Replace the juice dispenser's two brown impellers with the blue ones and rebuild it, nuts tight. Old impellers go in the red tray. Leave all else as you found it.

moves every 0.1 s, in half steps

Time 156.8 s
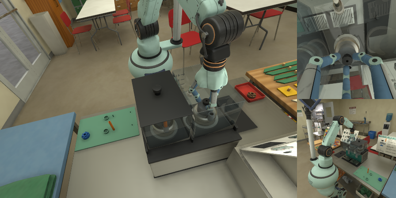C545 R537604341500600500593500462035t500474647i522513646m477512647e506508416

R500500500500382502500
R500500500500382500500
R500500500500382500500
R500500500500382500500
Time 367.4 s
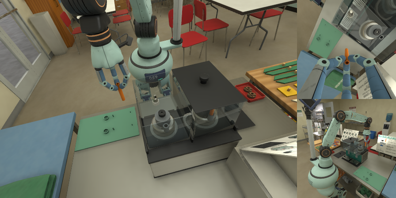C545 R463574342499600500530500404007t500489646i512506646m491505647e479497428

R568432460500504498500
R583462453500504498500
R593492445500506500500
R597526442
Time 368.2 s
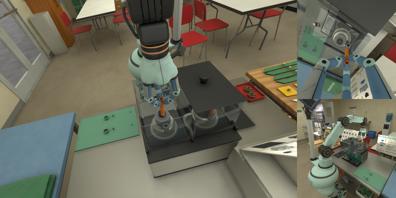C545 R497580323500600501523501403007t500489646i512506646m491505647e490510410

R513548491498502498500
R502530500t500506497i493495496m507494496
Rt500505498m506495497
Ri494496497
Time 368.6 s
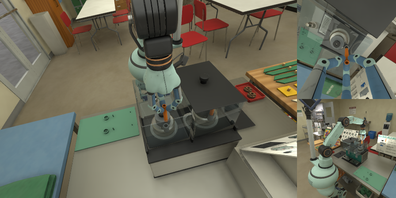C545 R498586322500600500522500402008t500488646i512506646m490505647e491512409

hold
R498502498m507496496
R497512496
R495524497
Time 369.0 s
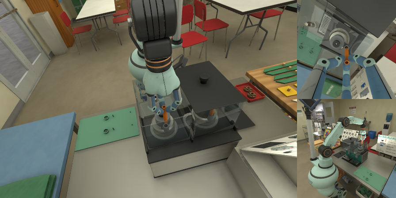C545 R498587322500600500522500403008t500488646i512506646m491505647e491512409

R497526496
R500522498
R500512500
hold
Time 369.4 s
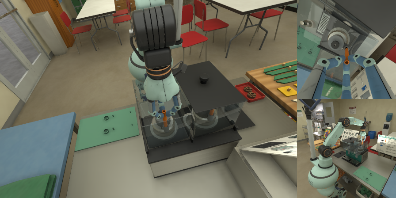C545 R497591322500600500522500402008t500488646i512506646m491505647e491513408

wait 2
R500500502
R501502504
R500506502
R500508500
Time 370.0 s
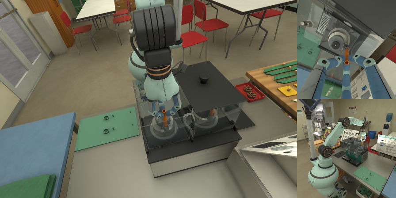C545 R497592322500600500522500403008t500488646i512506646m491505647e491512408

R500510500
R500512500
R500512500
R500510500
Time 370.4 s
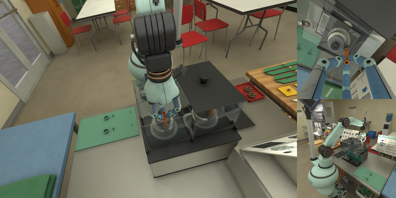C545 R497594322500600500522500402008t500488646i512506646m491505647e491513408

R500510500
R500510500
R500510500
R500510500
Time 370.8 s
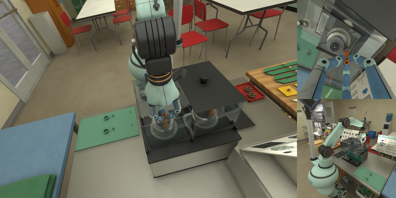C545 R497596322500600500522500402008t500488646i512506646m491505647e491513407

R500512500
R500512500
R500512500
R500510500
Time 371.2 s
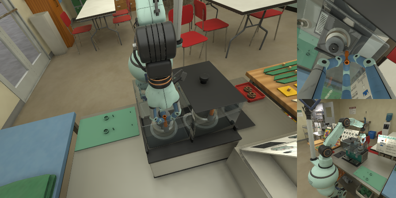C545 R497599322500600500522499402008t500488646i512506646m491505647e491514407

R500498500
R500498500t500507497
Ri493496496m506495496
hold
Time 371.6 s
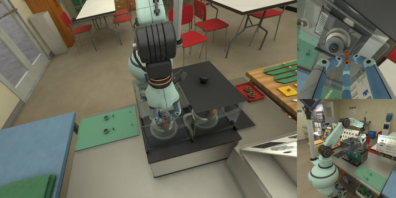C545 R497598322500600500522500402008t500489646i512506646m491505647e491514407

Rm507495496
hold
Rt500505498i495497498m505497498
R502502500t500501499i499499499m501499499
Rt500499500i501501500m499500500
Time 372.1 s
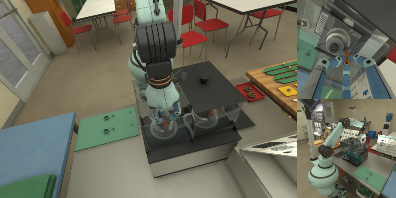C545 R498598322500600500522500402008t500488647i512506646m490505647e491514407

Rt500497500i503502500m497501500
R500494500t500494500i505503500m494503500
R498476500t500488500i510506500m489507499
R503454504t500491500i506504500m491506500
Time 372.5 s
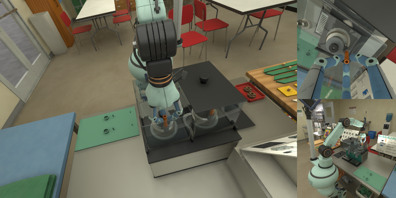C545 R498596322500600500522500402022t500481647i517510646m484508647e491513407

R519438513m495504500
R538432525502498500500
R562440545502496500500
R582452557500496500500
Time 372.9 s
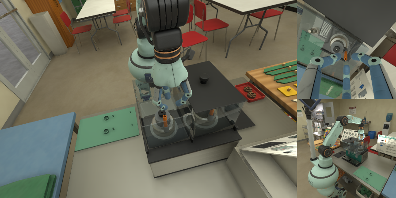C545 R506583328500600500524500403032t500476647i520512646m479512647e493508414

R594462563500496500500
R594470565502496500500
R597476567502496500500
R597482567500496500500
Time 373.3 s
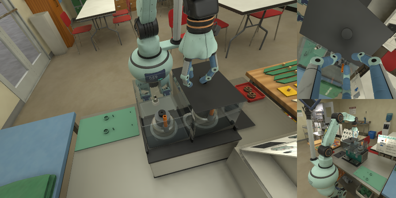C545 R527576342500600500527500404032t500476647i520512646m479512647e499500424

R597490567500496500500
R597498567502496498500
R599510566502496498500
R596518565502494500500
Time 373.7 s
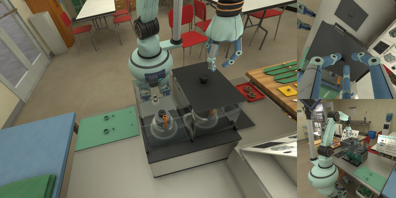C545 R548575357500600499529500404032t500476647i520512646m479512647e505497432

R594532563
R587548558502496498500
R573570549500496498500
R557590540500496498500
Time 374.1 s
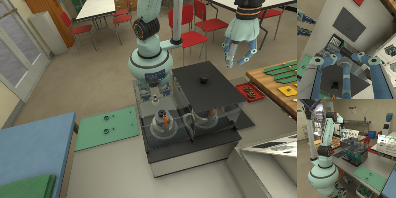C545 R567586370499600500533500405032t500476647i520512646m479512647e512499433

R547604532502496498500
R538612525502496498500
R530614521500496498500
R526614517500496498500
